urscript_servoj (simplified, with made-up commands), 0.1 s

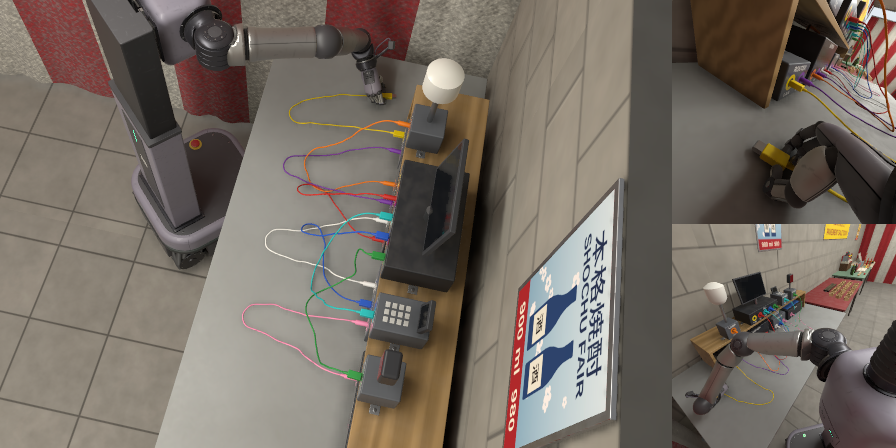R joints 88 26 40 67 76 77 7, 542 -317 -2, 39 -29 -87, -59 -81 0, 7, tips 15 24 90, 15 51 91, 5 37 62, -8 34 55. Torso joints 786. Base. Camera -395 -1228 1816, 28 31 -91, 83 -55 7
servoj([1.5394, 0.4622, 0.6995, 1.1704, 1.3292, 1.3463, 0.1237])
rq_move(231)
set_thumb([0.015, 0.024, 0.090])
set_index([0.015, 0.051, 0.091])
set_middle([0.005, 0.037, 0.062])
set_ring([-0.008, 0.034, 0.055])
set_torso([0.786])
set_base([0.000, 0.000, 0.0000])

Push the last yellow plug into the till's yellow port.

servoj([1.5333, 0.4595, 0.6987, 1.1633, 1.3306, 1.3448, 0.1212])
rq_move(241)
set_thumb([0.015, 0.027, 0.090])
set_index([0.015, 0.050, 0.091])
set_base([0.000, 0.000, 0.0004])
